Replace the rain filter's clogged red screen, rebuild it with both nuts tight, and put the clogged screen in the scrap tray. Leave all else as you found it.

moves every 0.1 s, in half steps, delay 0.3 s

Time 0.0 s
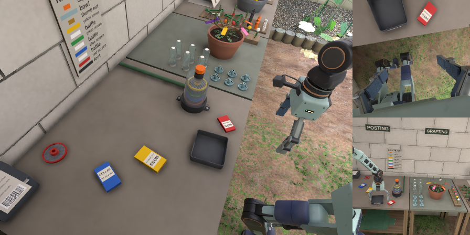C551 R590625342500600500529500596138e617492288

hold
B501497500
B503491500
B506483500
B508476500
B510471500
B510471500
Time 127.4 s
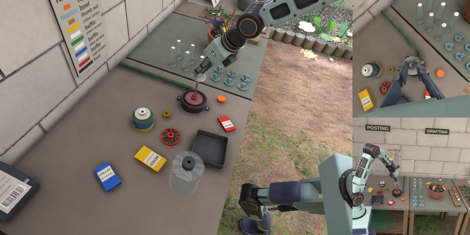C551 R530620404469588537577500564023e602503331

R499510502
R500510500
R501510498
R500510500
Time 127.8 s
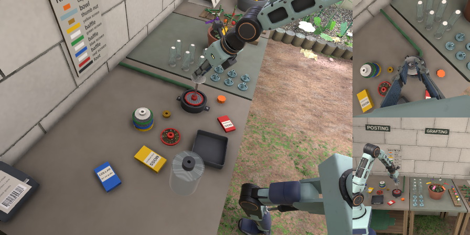C551 R530622404469588537577500564023e601503332

R500510500
R500510500
R500510500
R500512500
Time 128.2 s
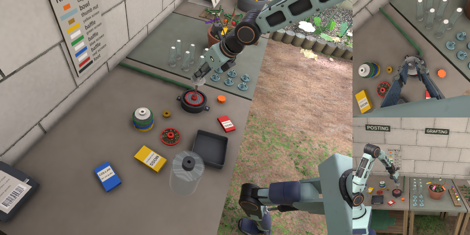C551 R530624404469588537577500564023e600504333

R500510500
R500506500
hold
hold
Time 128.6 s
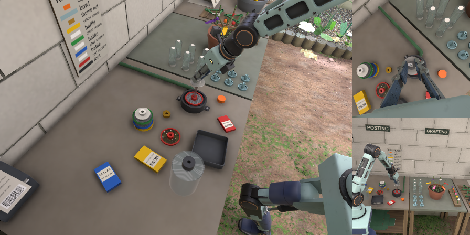C551 R530627404469588537577500564023e598505333

hold
R500522500
R500546500
R500560500
R501562498
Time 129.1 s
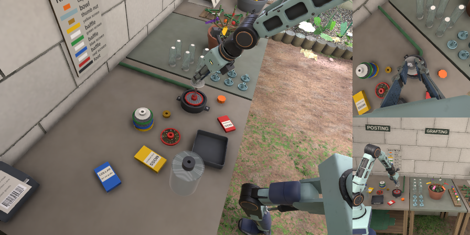C551 R530627404469588537577500564023e598505334

R501558498
R500550500
R500534500
R500518500
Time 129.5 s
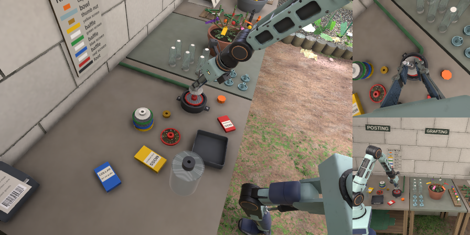C551 R530639404469588537577500564023e591510337

hold
R500502500
hold
hold
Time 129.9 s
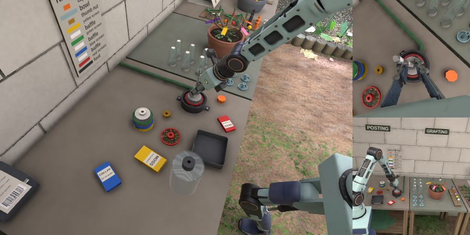C551 R530647404469588537577500564023e587515339

R500502500500500500517
hold
hold
hold
hold
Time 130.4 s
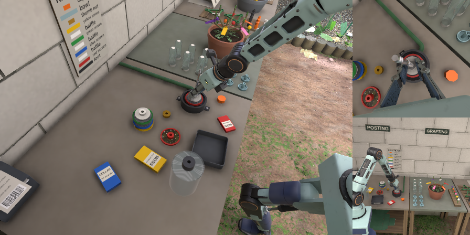C551 R530647404469588537577500564031e586515339

hold
R505476495
R509452490
R512430485
R515420483
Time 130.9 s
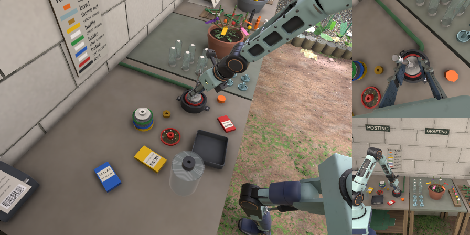C551 R530647404469588537577500564040e586515339

R515416481
R515416481e563460467
R515416483
R513416483500498500503
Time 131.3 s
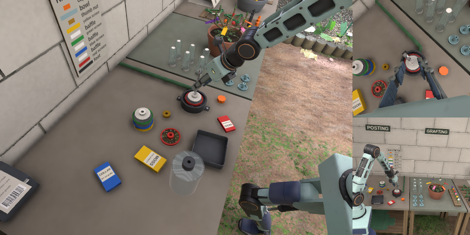C551 R533631401469588537577500564040e595506333

R502422476497496497500
R486436474493496494512
R450480470488490491500
R416528467485486488513
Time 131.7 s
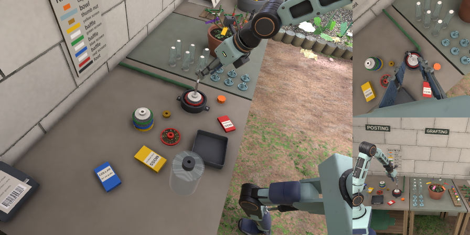C551 R536612396469588537576500565043e608498324

R397554466484484483500
R397556466484482481513
R400556465484482483500
R401556467484484483513
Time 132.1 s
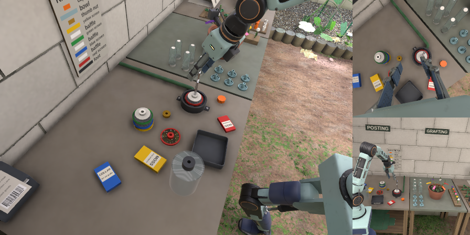C551 R524611389474593526571500571062e606499326

R399556467486482484500
R399556467488482482512
R405550468488484484500
R416544473490486485506
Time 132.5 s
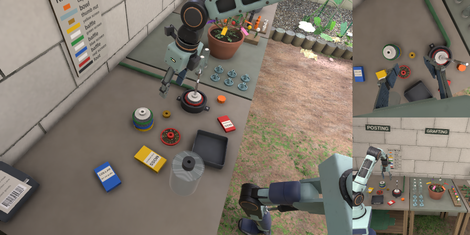C551 R502623382486598511561500579081e586514338

R437534481494490490500
R456522486497494495500
R478506496499498498500
R494502500
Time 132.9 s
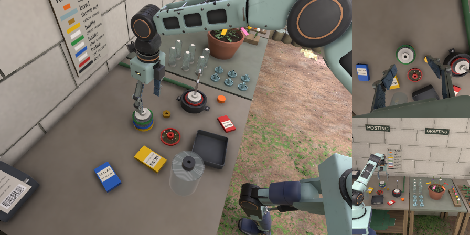C551 R483634375498600501551500586092e564538341

R499500502
hold
R499502502
R500522500
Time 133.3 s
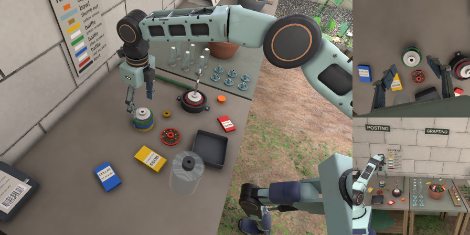C551 R478636373501600500549500587092e557549339

R500544500
R500562500
R500566500
R500562500
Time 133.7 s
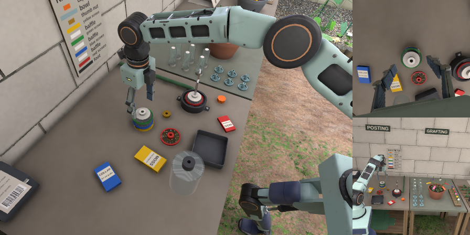C551 R479639374500600500550500587092e557549340

R500556500
R500540500
R498522501
R500510500
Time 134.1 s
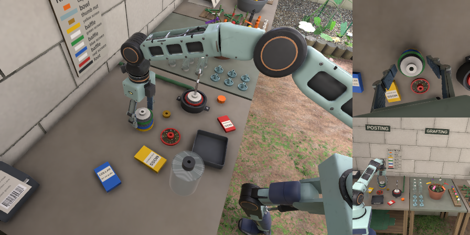C551 R479653374500600500550500587092e556555341

Re507500506
hold
hold
R498498499500500500476
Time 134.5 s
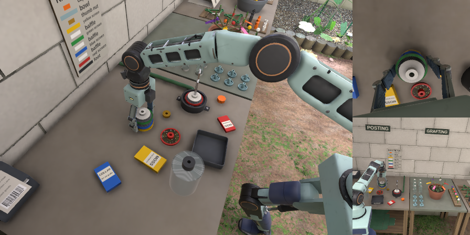C551 R478658374500600500550500587092e555559341

hold
R500500500
hold
hold
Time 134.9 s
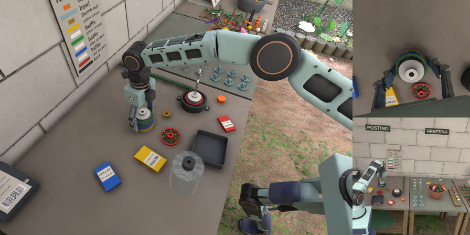C551 R478657374500600500550500587087e555559342

hold
hold
hold
R500478500
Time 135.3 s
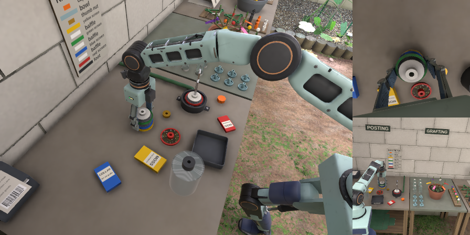C551 R478657374500600500550500587076e555559342

R500454500
R500428500
R500418500
R502412501
R507416504
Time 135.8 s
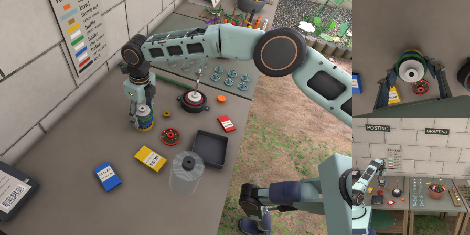C551 R479651374500600500550500587076e556556341

R525422515500504500500
R546430529500510500500
R571436544498514499500
R584446549498516499500
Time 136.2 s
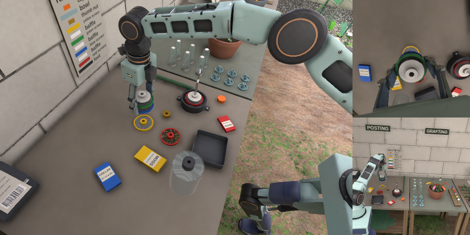C551 R480632374500600501550500587076e559547340

R589452553500518500500
R589452553501518498500e566450518
R591450554499518498500
R591450554499518498500
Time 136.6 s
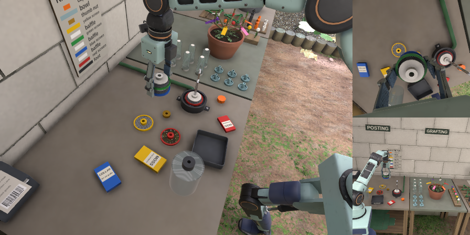C551 R495619384499600500559500581076e570532343

R587452552500518500500
R582456551500516500500
R570476541499514498500
R552500530501510498500
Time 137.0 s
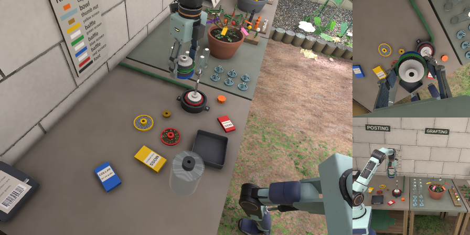C551 R515608396499600500570500572076e584522346

R528524518501506498500
R512536507
R503534503
R502522501
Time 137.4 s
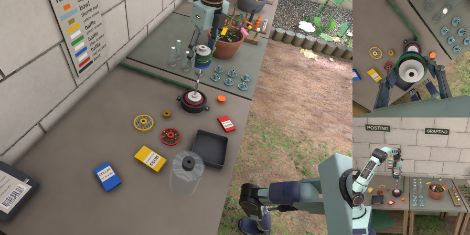C551 R529605404500600500576500565076e593517347

R500510500
R500504500
hold
hold
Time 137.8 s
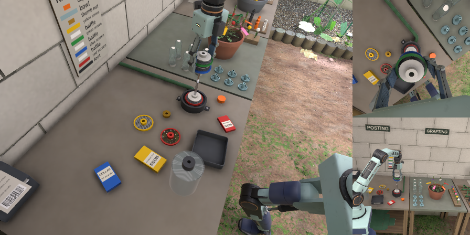C551 R530611405500600500576500565076e593518348

R500502500
R501506498
R501510498
R500510500
R500510500
R500510500
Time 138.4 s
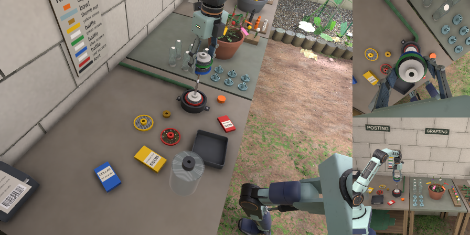C551 R530612405500600500576500565076e593519348

R500510500
R500512500
R500512500
R498510499
